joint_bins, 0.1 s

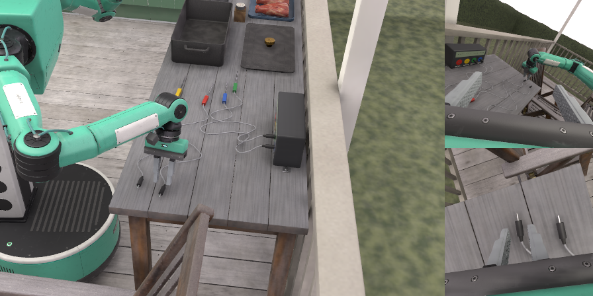R joints 81 66 -86 108 -106 105 -34, 517 -448 46, -10 -35 -93, -97 26 1, 27. L joints 28 52 0 135 -75 53 1, 453 176 328, 37 -93 -8, -89 -38 25, 110. Torso joints 531. Base. Camera 598 -1526 1054, 6 77 -64, 100 -3 5

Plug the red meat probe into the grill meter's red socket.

126 128 127 128 126 125 129 63 128 128 128 128 128 128 128 255 128 128 128 128
